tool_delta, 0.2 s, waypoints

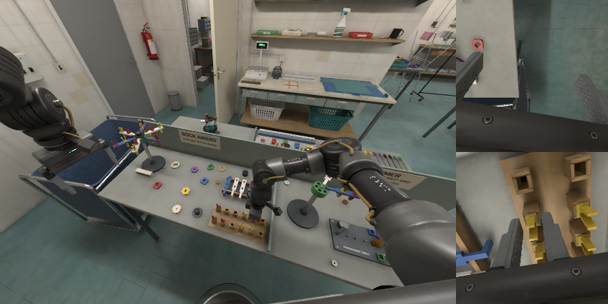R 121 701 310, 0 100 -1, -29 -1 -96, 24. L -391 353 279, 0 100 0, -51 0 -86, 110. Base. Camera 1623, 0 69 73, 100 0 0

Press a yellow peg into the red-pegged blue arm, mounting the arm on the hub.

R500500503500500500476 L500500500500500500500 B500500499
